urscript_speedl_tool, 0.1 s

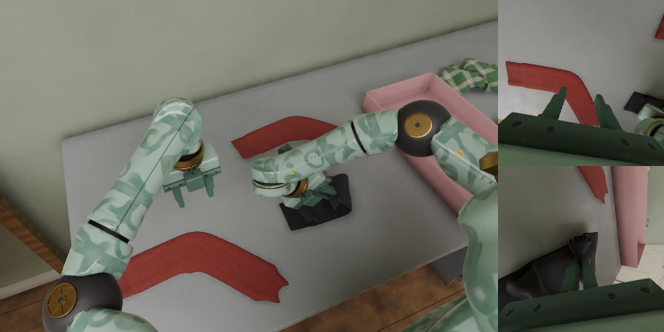R 184 713 478, 71 66 25, 62 -75 22, 8. L -119 605 401, 0 100 -1, 91 0 41, 52. Base. Camera 750, -1 78 62, 100 1 0

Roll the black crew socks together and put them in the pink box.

speedl(in_tool([0.000, -0.020, -0.009, 0.12, -0.03, -0.03]), a=5) # right
rq_move(238) # right
speedl(in_tool([0.000, 0.000, 0.000, 0.00, 0.00, 0.00]), a=5) # left
rq_move(134) # left
set_base([0.000, 0.000, 0.00])
